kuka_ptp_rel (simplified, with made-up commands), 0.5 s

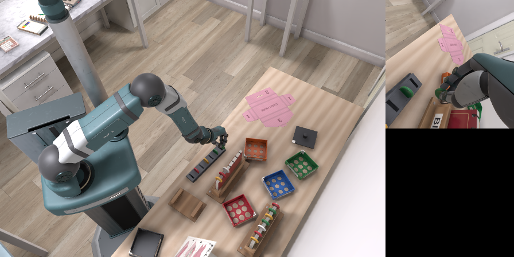R joints -98 62 103 -29 -24, -22 569 114, 23 18 -96, -46 88 6, 0, tips 15 40 124, 23 55 125, 7 55 125. Torso joints 819. Base. Camera 604 266 1285, -54 15 -83, 37 93 -7

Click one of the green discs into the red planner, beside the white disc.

PTP_REL {A1 7.30, A2 -9.19, A3 12.34, A4 -8.91, A5 -15.11}
GRIP(0.4)
